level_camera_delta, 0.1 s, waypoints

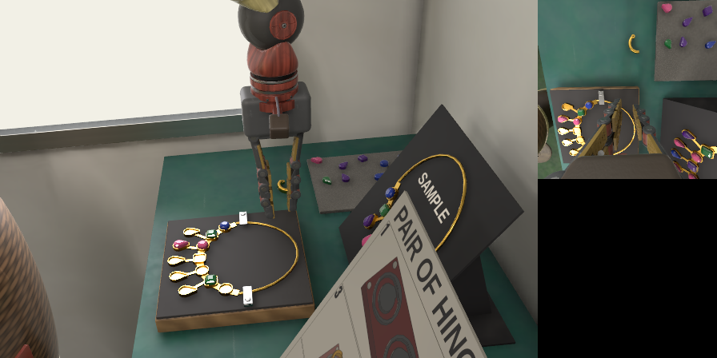R -13 491 680, -1 100 -1, 99 1 10, 22. Camera 567, -3 55 83, 100 6 0

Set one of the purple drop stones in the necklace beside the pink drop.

R535500547501504499500
